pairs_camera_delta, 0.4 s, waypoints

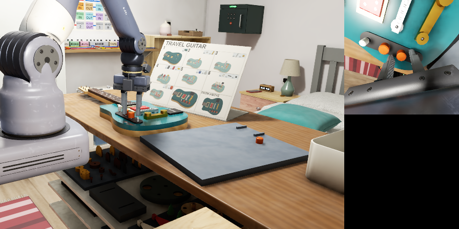R -136 -11 1116, -5 96 26, 98 10 -19, 36. Base. Camera 354, 4 -96 -26

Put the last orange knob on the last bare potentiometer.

position x=+48 y=-22 z=-22 rotation rx=-0.1 ry=-0.8 rz=-0.3 | base forward=+0 left=-1 turn_left=+0.0
